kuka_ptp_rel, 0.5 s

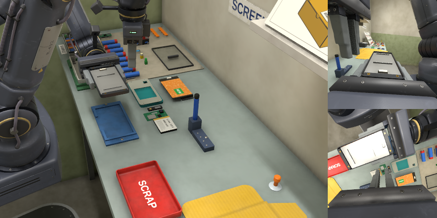R joints 8 18 34 102 -27 75 -117, 396 -143 187, -4 2 -100, 46 89 0, 14. L joints -4 52 17 119 85 57 -164, 321 -143 149, -20 -98 0, -98 20 0, 74. Torso joints 498. Base. Camera -14 -908 640, 46 68 -58, 83 -55 1

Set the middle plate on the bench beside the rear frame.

R: PTP_REL {A1 0.19, A2 -10.08, A3 4.33, A4 12.03, A5 3.90, A6 -3.71, A7 -9.56}
L: PTP_REL {A1 0.01, A2 0.06, A3 -0.04, A4 -0.13, A5 -0.08, A6 0.04, A7 0.13}
L: GRIP(63.9)
